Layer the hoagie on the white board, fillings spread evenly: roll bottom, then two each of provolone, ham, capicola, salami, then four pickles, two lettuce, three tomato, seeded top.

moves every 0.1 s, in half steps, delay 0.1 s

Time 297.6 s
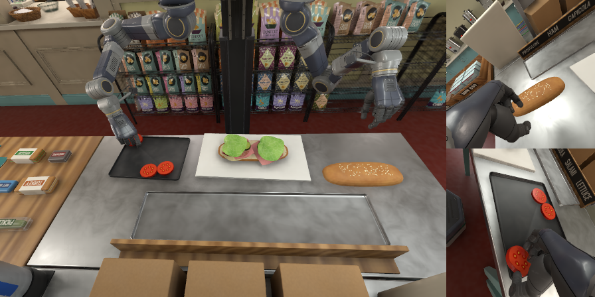C548 R399652402485597518563524426029t516517607i516578608m506544573r490540565l479540558e384574482 L614616382500600500494500600017t515476624i515431625m506457574r490460566l479461560e606623458

R498498503
hold
hold
R502500501498500499500
hold
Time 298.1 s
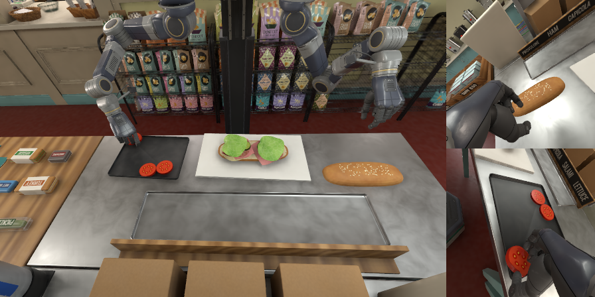C548 R398652402486598516563522426029t516517607i516578608m506544573r490540565l479540558e385576485 L614616382500600500494500600017t515476624i515431625m506457574r490460566l479461560e606623458

R501498503494500494500t500501501i500498501
R501496503483500486500t500498506i500501506m500500501l500499501
R501494503478500483500t499494509i499503508r500500501
R501496503478500483500t499493508i500505508m500500501e516520532
R502498501485500487500t499494505i499507507e506500517
